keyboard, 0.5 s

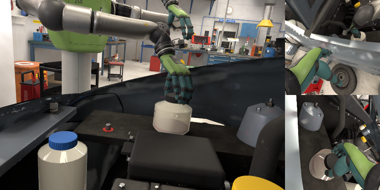R 129 178 693, -2 100 0, 63 1 -78, 69, tips 15 5 124, 21 88 125, 3 89 125, -13 88 122, -27 88 110. L 145 -20 997, 0 100 0, -64 0 76, 96, tips 15 12 123, 21 -106 124, 4 -106 125, -13 -107 122, -28 -104 102. Camera 1128, 2 26 97, 100 -9 0

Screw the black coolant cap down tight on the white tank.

R> a4 w3 q50 x2
